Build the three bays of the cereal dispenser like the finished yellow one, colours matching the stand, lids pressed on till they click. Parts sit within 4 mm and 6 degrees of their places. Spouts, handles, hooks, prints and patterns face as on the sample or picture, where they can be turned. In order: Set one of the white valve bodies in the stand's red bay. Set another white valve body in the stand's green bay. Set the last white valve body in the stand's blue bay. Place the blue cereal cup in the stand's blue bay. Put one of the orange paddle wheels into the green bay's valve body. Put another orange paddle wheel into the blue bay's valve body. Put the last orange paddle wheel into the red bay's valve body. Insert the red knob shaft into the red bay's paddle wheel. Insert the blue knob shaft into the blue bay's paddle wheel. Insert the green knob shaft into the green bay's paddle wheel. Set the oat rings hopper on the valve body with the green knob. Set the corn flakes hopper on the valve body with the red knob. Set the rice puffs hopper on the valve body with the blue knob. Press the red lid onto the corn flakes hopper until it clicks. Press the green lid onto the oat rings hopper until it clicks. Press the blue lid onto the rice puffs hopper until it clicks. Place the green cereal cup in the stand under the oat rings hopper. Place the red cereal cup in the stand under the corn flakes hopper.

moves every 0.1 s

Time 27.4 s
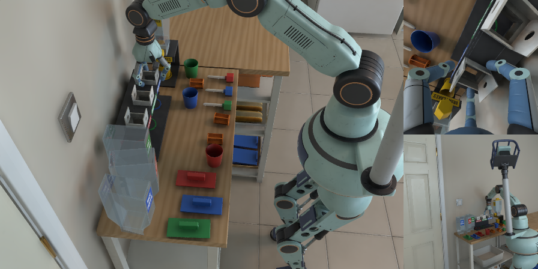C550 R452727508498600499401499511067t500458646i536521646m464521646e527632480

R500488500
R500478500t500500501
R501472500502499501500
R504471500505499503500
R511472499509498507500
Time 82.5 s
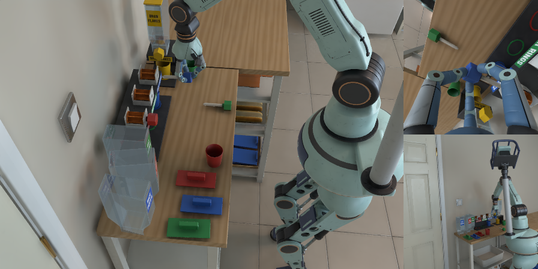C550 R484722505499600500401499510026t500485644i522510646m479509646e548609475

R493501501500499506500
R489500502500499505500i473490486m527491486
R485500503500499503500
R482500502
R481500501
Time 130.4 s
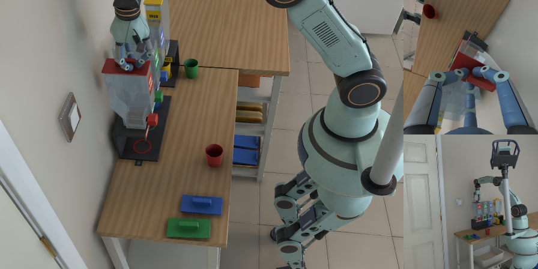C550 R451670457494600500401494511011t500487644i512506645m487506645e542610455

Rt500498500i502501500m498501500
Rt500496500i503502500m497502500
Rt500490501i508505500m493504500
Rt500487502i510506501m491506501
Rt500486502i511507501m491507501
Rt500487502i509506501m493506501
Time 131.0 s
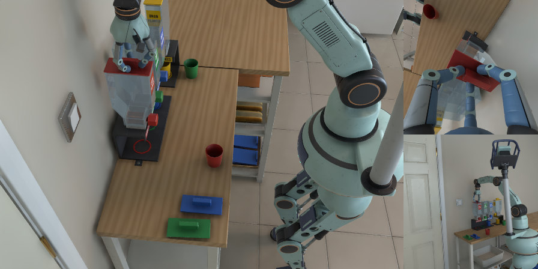C550 R451670457494600500401494511029t500478645i520511646m480510645e542610455

R499496500t500490502m494505501
R499485500t500498501i499500500m501500500
R502475496t500510498i489494497m511494497
R508474488t500518494i480489492m519488492
R514483478t500501500i499500500m500499500
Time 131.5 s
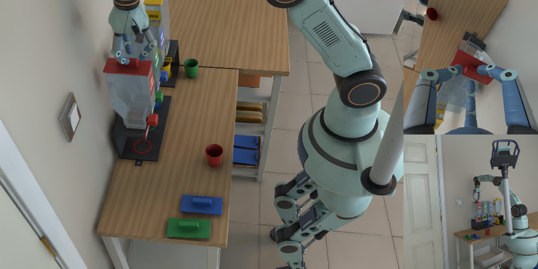C550 R452661455494600500401494511023t500478644i516510643m484509643e543609454

R520496467t500503500i496498499m503498499
R523511462500499499500t500493504i510505505m490506505
R523525461
R521534464499499499500
R519538466i503502501
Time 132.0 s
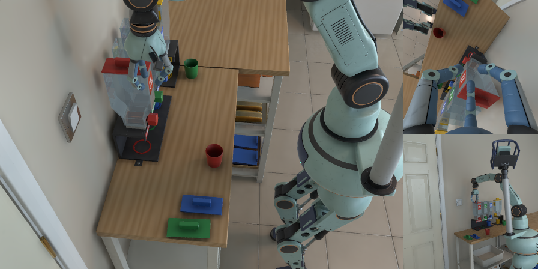C550 R464669436495600500401495509034t500475647i522512646m478512646e553602447

R518540468499499499500
R517542469
R517542469499499499500
R516541470
R515542471500499499500
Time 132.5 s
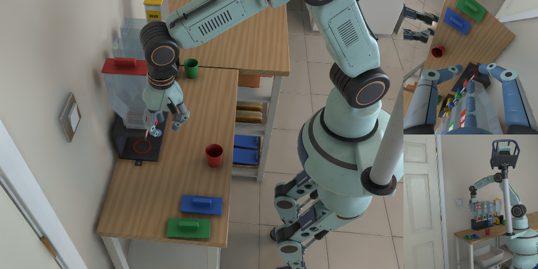C550 R473692418496600500400496508035t500474647i523513647m478513647e555601442

R515543471500498499500
R515543471
R515543471499499499500
R515544471
R515544471499499500500
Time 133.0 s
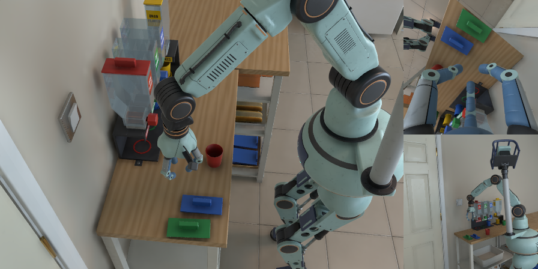C550 R482717402498600500400498506035t500474647i523513647m478513647e549607433

R515543472499499500500
R515544472500499499500
R513542474
R512539476
R510532481
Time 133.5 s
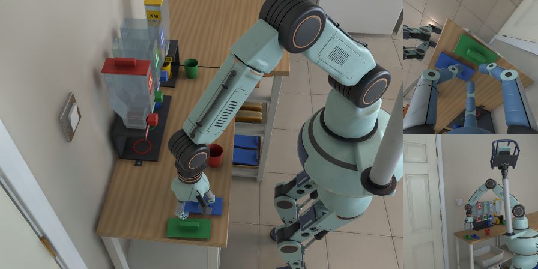C550 R489740387499600500400499505035t500474647i523513647m478513647e542617422

R507524488
R504515494
hold
hold
hold
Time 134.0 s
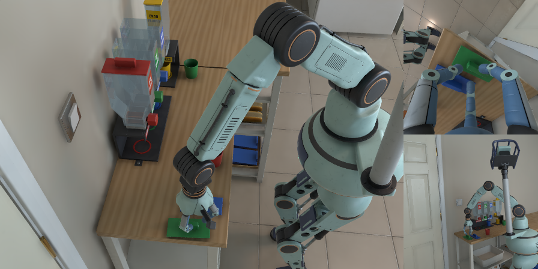C550 R491747383499600500400499505035t500474647i523513647m478513647e540620418

R499511500
R499522499
R499523499
R499516500
R500509500
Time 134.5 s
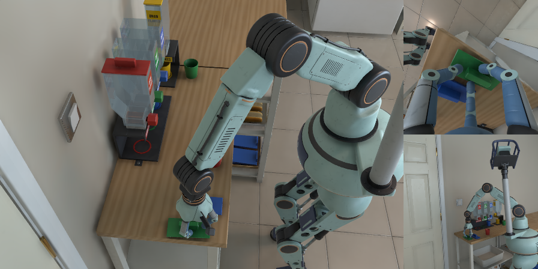C550 R491755383499600500400499505035t500474647i523513647m478513647e536626416

hold
hold
hold
Rt500506500i496497500m505497500
hold
Rt500506500i495497500
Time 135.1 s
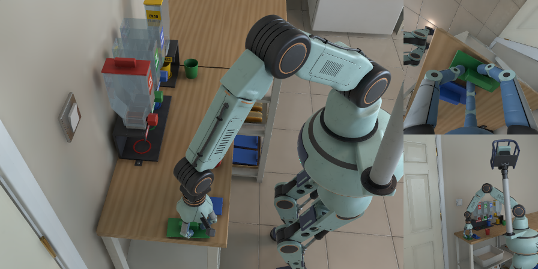C550 R491757383499600499400499505027t500479647i520511647m481511647e536626416

Rt500506500i495498500m505497500
Rt500506500i495498500m505497500
Rt500506500i495497500m505497500
Rt500506500i495497500m505497500
Ri495497500m505497500
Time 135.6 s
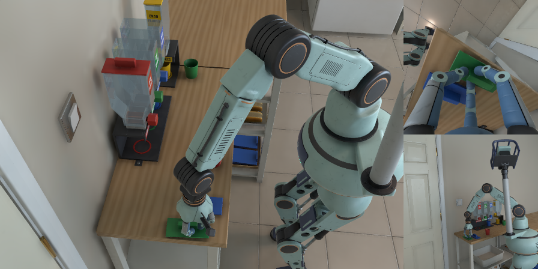C550 R491756383499600499400499505014t500486648i514508648m486508648e536626416

Rt500504498i495497497m506497497
Rt500510494i487493492m514492492
R500495501t500515491i481489487m519489487
R500484501
R499471506t500515491i480489487m520489486
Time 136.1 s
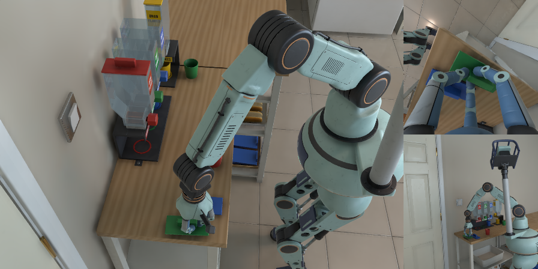C550 R491753383499600499400499505010t500488646i513507646m488506647e537624417

R499461514t500515491m521489486
R498455522i479489486
R497454527500501499500
R497455530
R497456532
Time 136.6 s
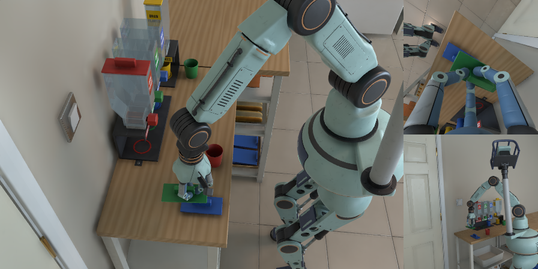C550 R490729396499600499400499506010t500489646i513507646m488506646e547609429

R497457533
R496458534501501500500
R496458535
R496458534500501500500
R496458534
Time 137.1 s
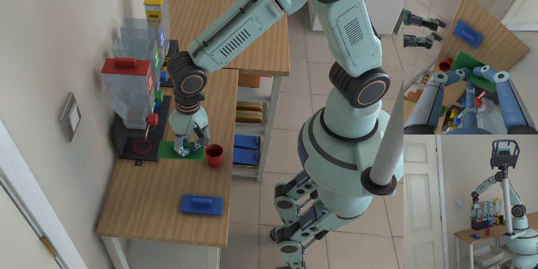C550 R488706414498600499400499507010t500489646i513507646m488506646e559599441

R497459535501501500500
R496458535
R496458535
R496460535
R496460535501501500500
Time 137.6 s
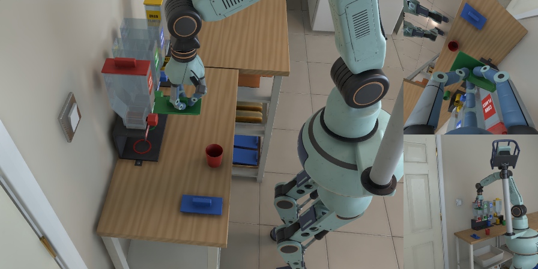C550 R486681436498600499400498508010t500489646i513507646m488506646e569594449

R495460536
R493461537
R489465539
R483470540500501500500
R476477541
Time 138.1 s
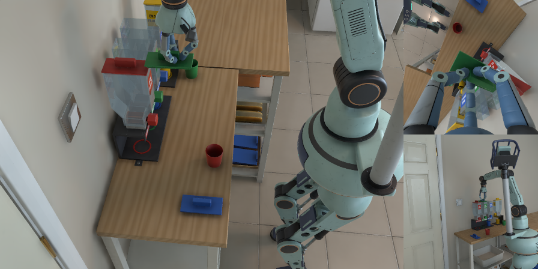C550 R480661458498600499400498509010t500489646i513507646m488506646e569594454

R470484540
R465491539
R461498537501500500500
R461505534
R464511531
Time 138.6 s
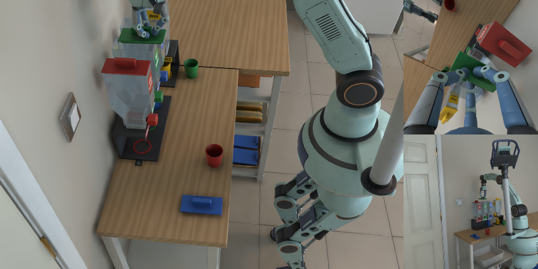C550 R460659478499600499400499509010t500489646i513507646m488506646e547606462

R472514522t500514492i478490486m521489485
R482515512
R491511505
R497505502
R500501500
